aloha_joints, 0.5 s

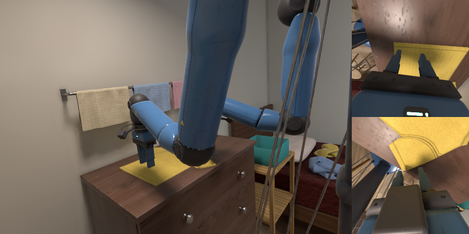R joints -17 -4 117 0 -113 -31, 383 -127 249, -1 -1 -100, 73 -68 0, 42. L joints -12 13 100 0 -113 -85, 494 131 268, 0 0 -100, 99 -12 0, 47. Torso joints 844. Base. Camera -107 534 558, 71 -68 -18, -70 -70 -10
[-0.201, 0.222, 1.749, 0.004, -1.973, -1.485, 0.51, -0.290, -0.075, 2.042, -0.006, -1.974, -0.536, 0.45, 0.844, 0.000, 0.000, 0.000]

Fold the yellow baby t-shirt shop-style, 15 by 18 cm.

[-0.213, 0.139, 1.804, 0.002, -1.946, -1.824, 0.39, -0.356, -0.061, 2.002, 0.003, -1.946, -0.612, 0.38, 0.844, 0.000, 0.000, 0.000]
